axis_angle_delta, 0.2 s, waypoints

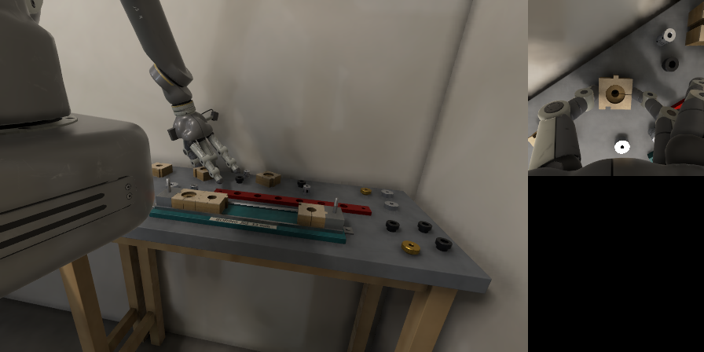R 571 213 32, 27 -13 -95, -30 -95 5, 50, tips 0 -39 176, 30 120 161, 0 34 177, -30 119 161. Base. Camera 15 -262 268, 85 41 -33, 45 -89 5

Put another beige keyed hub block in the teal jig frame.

position: 0.0 -0.1 1.0; gripper: 3.5; thumb: 0.0 2.8 -0.9; index: 0.0 -0.8 0.6; middle: 0.0 -4.0 -1.6; ring: 0.0 -0.8 0.6
base: 0.0 0.0 0.0
